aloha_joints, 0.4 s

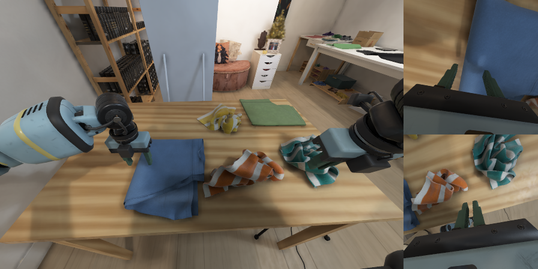R joints 148 75 -94 140 -85 93 72, 389 -309 440, 25 -3 -97, -13 -99 0, 11. L joints 116 38 -82 101 -95 95 58, 527 180 327, 0 1 -100, -7 -100 -1, 59. Torso joints 310. Base. Head -6 43. Camera 226 -8 716, 73 -7 -68, -10 -100 0
[2.022, 0.668, -1.424, 1.764, -1.665, 1.663, 1.019, 0.53, 2.585, 1.314, -1.648, 2.437, -1.485, 1.625, 1.253, 0.10, 0.310, 0.000, 0.000, 0.000, -0.099, 0.749]

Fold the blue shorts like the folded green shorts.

[1.998, 0.669, -1.458, 1.760, -1.692, 1.620, 1.016, 0.53, 2.582, 1.314, -1.651, 2.438, -1.489, 1.622, 1.254, 0.10, 0.312, 0.000, 0.000, 0.000, -0.099, 0.749]
